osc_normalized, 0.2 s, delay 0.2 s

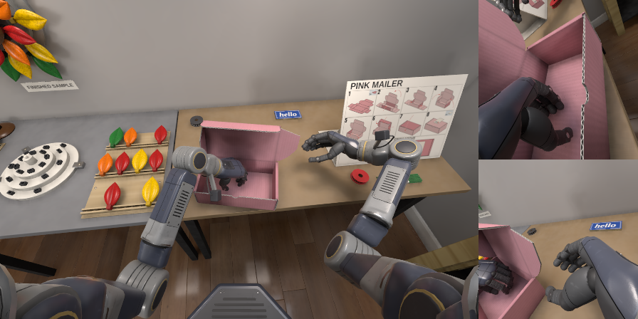R 525 -226 927, -13 84 -53, 98 19 5, 37, tips 15 24 124, 21 75 126, 4 77 125, -12 79 122, -28 83 109. L 473 21 818, 8 4 -100, -41 91 0, 32, tips 17 -22 125, 21 -69 125, 4 -70 125, -13 -70 122, -27 -72 109. Base. Head 0 52. Camera 107 -1 1432, 61 0 -79, 0 -100 0

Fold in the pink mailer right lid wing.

[0.228, 0.064, -0.030, 0.053, 0.048, -0.014, -0.19, 0.000, 0.000, 0.000, 0.000, 0.000, 0.000, 0.000, 0.000, 0.000, 0.000, 0.000, 0.000, 0.000, 0.000, 0.000, -0.006, -0.002, -0.006, 0.005, -0.002, 0.003, 0.34, -0.008, -0.004, -0.001, 0.004, -0.008, -0.005, 0.000, 0.000, 0.000, 0.000, 0.000, 0.000, 0.000, 0.000, 0.000, 0.000, 0.000, 0.000, 0.000, 0.000]
